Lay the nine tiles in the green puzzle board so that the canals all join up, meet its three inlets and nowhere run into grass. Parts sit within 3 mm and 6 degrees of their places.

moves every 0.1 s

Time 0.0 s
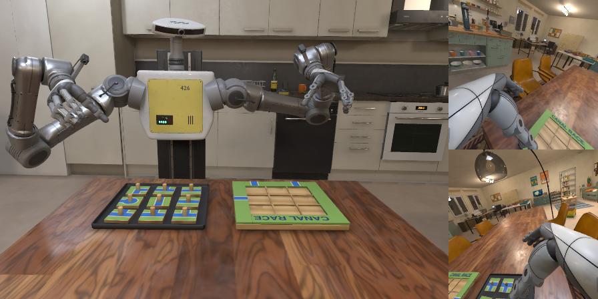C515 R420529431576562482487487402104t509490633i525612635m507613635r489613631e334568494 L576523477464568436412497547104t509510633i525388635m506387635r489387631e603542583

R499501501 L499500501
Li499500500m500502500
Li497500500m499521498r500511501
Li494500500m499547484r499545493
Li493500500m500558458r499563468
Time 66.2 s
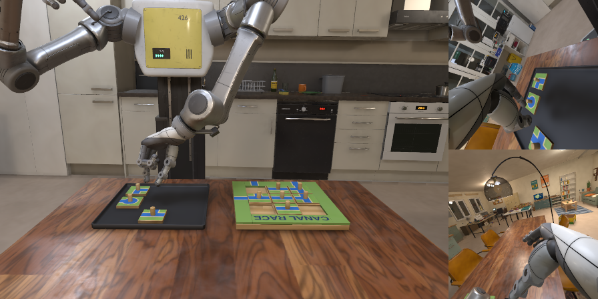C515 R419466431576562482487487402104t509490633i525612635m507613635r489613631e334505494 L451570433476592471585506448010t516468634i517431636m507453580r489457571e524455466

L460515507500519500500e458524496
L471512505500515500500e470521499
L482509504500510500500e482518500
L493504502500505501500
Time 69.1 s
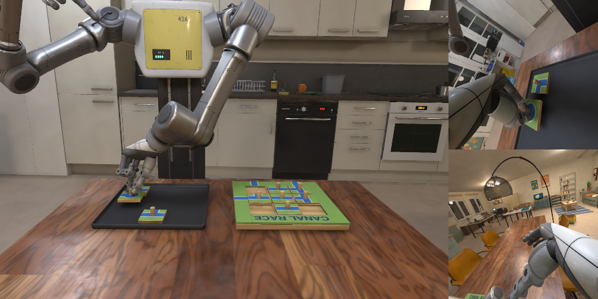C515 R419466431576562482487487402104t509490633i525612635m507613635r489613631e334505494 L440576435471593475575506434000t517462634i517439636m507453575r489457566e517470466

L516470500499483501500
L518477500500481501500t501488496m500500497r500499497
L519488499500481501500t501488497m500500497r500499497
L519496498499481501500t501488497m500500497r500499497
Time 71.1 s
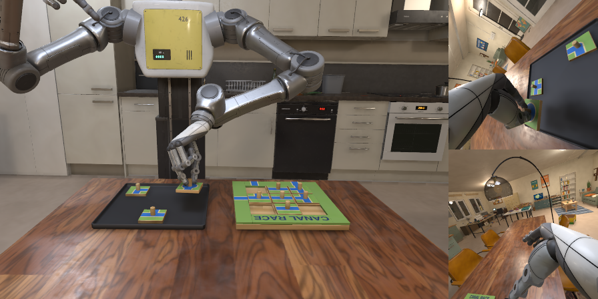C515 R419466431576562482487487402104t509490633i525612635m507613635r489613631e334505494 L479568428523591465576506564000t517462634i517439636m507451568r489454560e565501496

L517501497499480499500
L518500497499481499500t501488496
L518501497499481499500t501488496
L517501497499481499500t501488496
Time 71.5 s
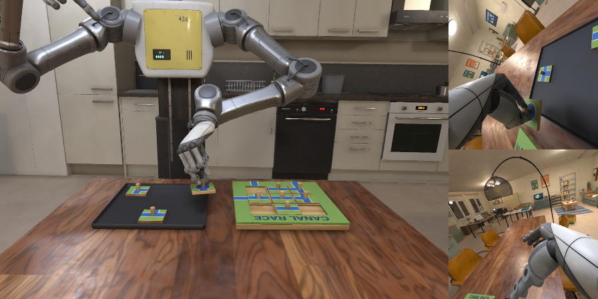C515 R419466431576562482487487402104t509490633i525612635m507613635r489613631e334505494 L487568426533590472555506583000t517462634i517439636m507451568r489454560e564506498

L517501496499481499500t501488496
L518501496499480499500t501488496
L518500496499480499500t501488496
L518501496500481499500t501488496
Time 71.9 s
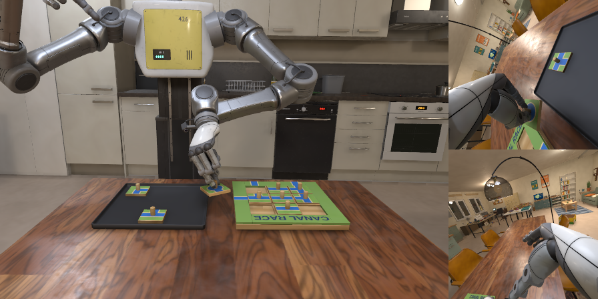C515 R419466431576562482487487402104t509490633i525612635m507613635r489613631e334505494 L494568425539590480532507594000t517462634i517439636m507451568r489454560e561511499

L518501496500481498500t501488496e490503495
L518501496500480498500t501488497e489502494
L518499495499480499500t501488497e489503494
L519500495500480499500t501488496
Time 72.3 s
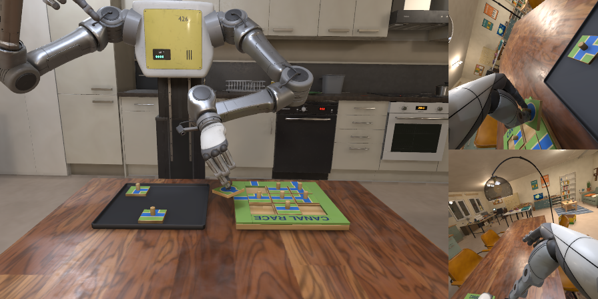C515 R419466431576562482487487402104t509490633i525612635m507613635r489613631e334505494 L503568423545589494501506600000t516462635i517439636m507451568r489454560e557513498

L519501496500481499500t501488496
L519500496500481499500t501488496
L519501496500481499500t501488496e489497491
L519500496500481498500t501488496e489494489
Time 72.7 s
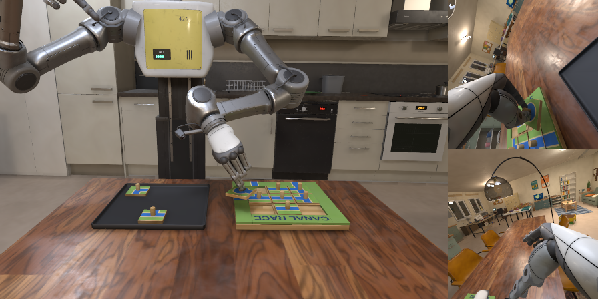C515 R419466431576562482487487402104t509490633i525612635m507613635r489613631e334505494 L511568421545589507473506596000t517462634i517439636m507451568r489454560e553514496

L520500495500480498500t501488496e488497491
L519504496500480499500t501488496e487502493
L519508496500481499500t501488496
L519513496500481499500t501488496
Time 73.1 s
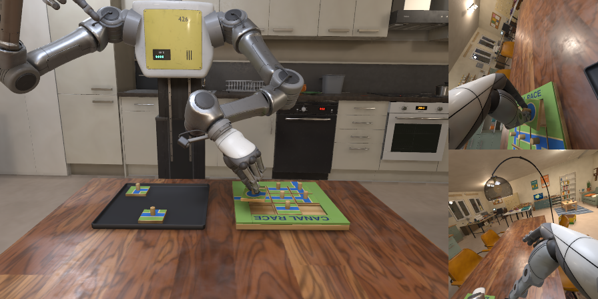C515 R419466431576562482487487402104t509490633i525612635m507613635r489613631e334505494 L519570420543588521447506585000t517462634i517439636m507451567r489454560e548515494

L517515496500482499500t501488496
L513514498500485500500t501488497
L508509499500490500500t501488497
L503505500500495500500t501488496
